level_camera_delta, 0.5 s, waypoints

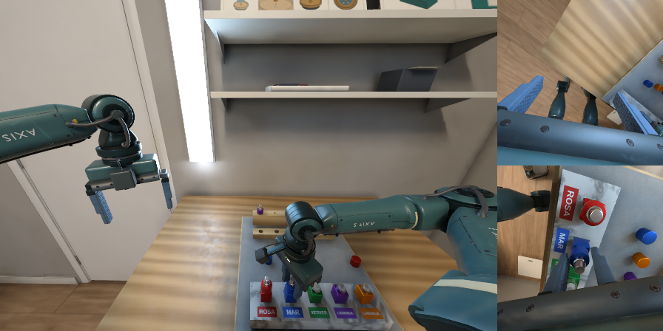R 110 447 266, 0 100 0, -45 0 89, 34. L -246 241 304, 0 100 0, 91 0 41, 110. Base. Camera 545, 0 40 92, 100 0 0

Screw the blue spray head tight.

R500500500500384500502 B500500500
